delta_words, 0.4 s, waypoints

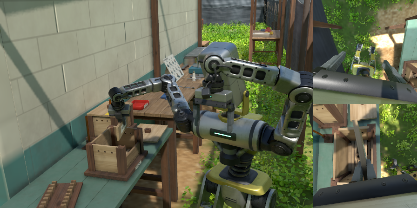R -216 620 1640, 5 90 43, 99 0 -12, 12. L 170 396 987, 0 100 0, -79 0 61, 110. Base. Camera 906, -1 30 95, 100 5 0

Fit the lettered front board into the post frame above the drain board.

R right 36 down 22 away 27 cw 11 close 12 B500500500
